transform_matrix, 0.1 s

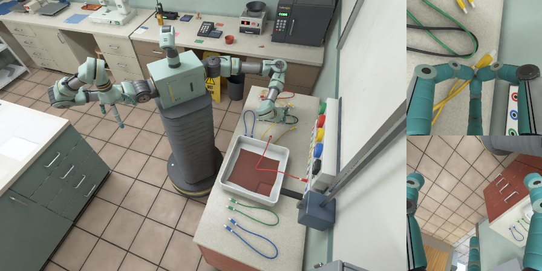R 218 -344 441, 0 0 -100, 57 82 0, 142, tips 0 -82 147, 71 41 147, -71 41 147. L 376 525 118, -12 77 -63, -7 63 78, 4, tips 0 13 130, 10 -3 132, -7 -2 133. Base. Camera 1023 -222 1132, -58 19 -79, 41 91 -8
right matrix: -0.820 0.572 0.001 0.218 0.572 0.820 0.002 -0.344 0.000 0.002 -1.000 0.441; gripper: 0.142; thumb: 0.000 -0.082 0.147; index: 0.071 0.041 0.147; middle: -0.071 0.041 0.147
left matrix: -0.991 -0.071 -0.117 0.376 -0.136 0.627 0.767 0.525 0.019 0.776 -0.631 0.118; gripper: 0.004; thumb: 0.000 0.013 0.130; index: 0.010 -0.003 0.132; middle: -0.007 -0.002 0.133
base: 0.000 0.000 0.000

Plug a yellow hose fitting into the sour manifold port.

right matrix: -0.820 0.572 0.001 0.218 0.572 0.820 0.001 -0.344 0.000 0.002 -1.000 0.441
left matrix: -0.999 -0.003 -0.053 0.412 -0.046 0.564 0.824 0.455 0.028 0.826 -0.564 0.124; gripper: 0.000; index: 0.005 -0.002 0.129; middle: -0.001 -0.001 0.129
